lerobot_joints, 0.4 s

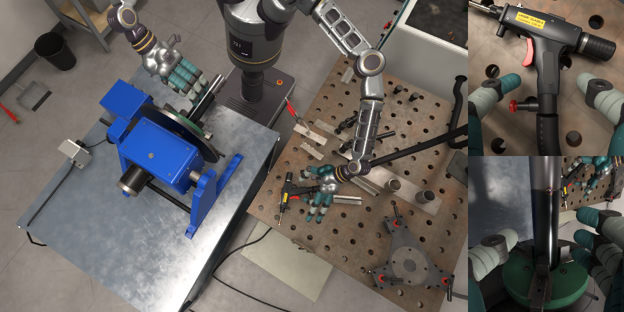R joints -13 31 0 93 18 55 -87, 688 89 1334, -1 57 -82, 0 82 57, 88, tips 0 -60 232, 37 57 234, 0 57 234, -37 57 234. L joints -102 -81 -120 55 -46 56 -5, 647 704 799, 38 -39 -84, -78 -62 -7, 87, tips 0 63 232, 37 -164 207, 0 -52 234, -37 -164 206. Torso joints 255. Camera 1092 591 2332, -25 -20 -95, -53 85 -4
{"right_j1.pos": -13.1, "right_j2.pos": 30.7, "right_j3.pos": 0.4, "right_j4.pos": 92.6, "right_j5.pos": 17.7, "right_j6.pos": 54.9, "right_j7.pos": -86.8, "right_grip.pos": 44, "right_thumb_x.pos": 0.0, "right_thumb_y.pos": -59.8, "right_thumb_z.pos": 231.9, "right_index_x.pos": 36.8, "right_index_y.pos": 56.8, "right_index_z.pos": 234.5, "right_middle_x.pos": 0.0, "right_middle_y.pos": 56.8, "right_middle_z.pos": 234.5, "right_ring_x.pos": -36.8, "right_ring_y.pos": 56.8, "right_ring_z.pos": 234.5, "left_j1.pos": -101.6, "left_j2.pos": -80.9, "left_j3.pos": -119.6, "left_j4.pos": 54.9, "left_j5.pos": -46.0, "left_j6.pos": 55.9, "left_j7.pos": -5.3, "left_grip.pos": 43, "left_thumb_x.pos": 0.0, "left_thumb_y.pos": 62.8, "left_thumb_z.pos": 231.9, "left_index_x.pos": 36.8, "left_index_y.pos": -164.0, "left_index_z.pos": 206.7, "left_middle_x.pos": 0.0, "left_middle_y.pos": -52.2, "left_middle_z.pos": 234.4, "left_ring_x.pos": -36.8, "left_ring_y.pos": -163.9, "left_ring_z.pos": 206.4, "t1.pos": 255.0}

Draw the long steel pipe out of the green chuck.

{"right_j1.pos": -13.3, "right_j2.pos": 33.4, "right_j3.pos": 1.2, "right_j4.pos": 94.3, "right_j5.pos": 18.2, "right_j6.pos": 49.7, "right_j7.pos": -87.3, "right_grip.pos": 38, "right_thumb_x.pos": 0.0, "right_thumb_y.pos": -54.3, "right_thumb_z.pos": 231.9, "right_index_x.pos": 36.9, "right_index_y.pos": 53.4, "right_index_z.pos": 234.5, "right_middle_x.pos": 0.0, "right_middle_y.pos": 53.4, "right_middle_z.pos": 234.5, "right_ring_x.pos": -36.9, "right_ring_y.pos": 53.4, "right_ring_z.pos": 234.5, "left_j1.pos": -99.3, "left_j2.pos": -73.6, "left_j3.pos": -118.2, "left_j4.pos": 65.1, "left_j5.pos": -45.4, "left_j6.pos": 54.6, "left_j7.pos": 2.2, "left_grip.pos": 40, "left_thumb_x.pos": 0.0, "left_thumb_y.pos": 55.8, "left_thumb_z.pos": 231.9, "left_index_x.pos": 36.9, "left_index_y.pos": -163.6, "left_index_z.pos": 206.8, "left_middle_x.pos": 0.0, "left_middle_y.pos": -52.9, "left_middle_z.pos": 234.3, "left_ring_x.pos": -36.9, "left_ring_y.pos": -163.7, "left_ring_z.pos": 206.7, "t1.pos": 255.1}
